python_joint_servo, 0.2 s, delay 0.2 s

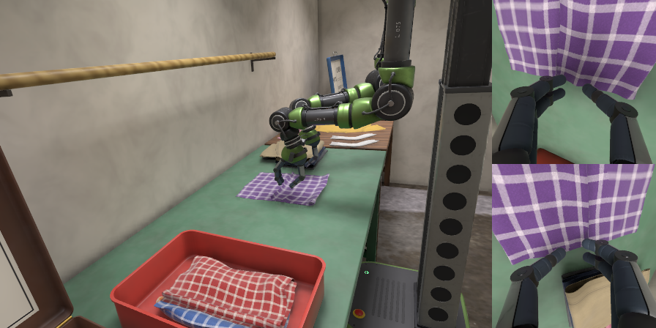R joints -31 3 83 12 -106 31, 417 -15 74, 29 0 -96, 96 3 29, 24, tips 0 -21 145, 12 20 147, -12 20 146. L joints -3 -7 93 2 -109 5, 409 206 73, 29 1 -96, -96 -3 -29, 24, tips 0 21 145, 12 -20 147, -12 -20 147. Torso joints 782. Base. Camera 41 1173 521, 45 -83 -33, -89 -45 -10
right.servo_j([-0.548, 0.056, 1.440, 0.201, -1.847, 0.544])
right.gripper.move(0.024)
right.move_thumb(0.000, -0.021, 0.145)
right.move_index(0.012, 0.020, 0.147)
right.move_middle(-0.012, 0.020, 0.146)
left.servo_j([-0.046, -0.123, 1.631, 0.035, -1.907, 0.083])
left.gripper.move(0.024)
left.move_thumb(0.000, 0.021, 0.145)
left.move_index(0.012, -0.020, 0.147)
left.move_middle(-0.012, -0.020, 0.147)
torso.move(0.782)
base.move(0.000, 0.000, 0.000)

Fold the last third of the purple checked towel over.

right.servo_j([-0.600, -0.028, 1.522, 0.242, -1.863, 0.601])
right.gripper.move(0.025)
right.move_thumb(0.000, -0.022, 0.146)
right.move_middle(-0.012, 0.020, 0.147)
left.servo_j([-0.058, -0.217, 1.706, 0.039, -1.925, 0.097])
left.move_thumb(0.000, 0.022, 0.146)
left.move_index(0.012, -0.021, 0.147)
